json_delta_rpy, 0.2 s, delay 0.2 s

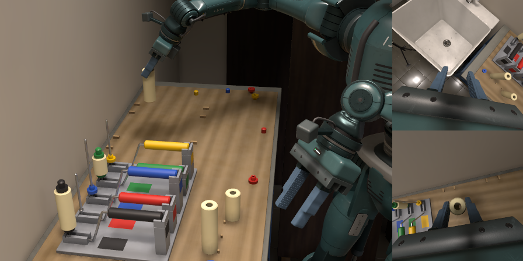R 501 -507 232, 47 -27 -84, -50 -86 0, 35. L 479 298 283, 54 0 -84, 0 -100 -1, 44. Base. Camera 852 896 807, -29 -83 -48, -94 34 -2

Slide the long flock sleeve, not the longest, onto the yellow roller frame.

{"right": {"position": {"x": 24.1, "y": 36.5, "z": 13.1}, "grip": 0.25}}
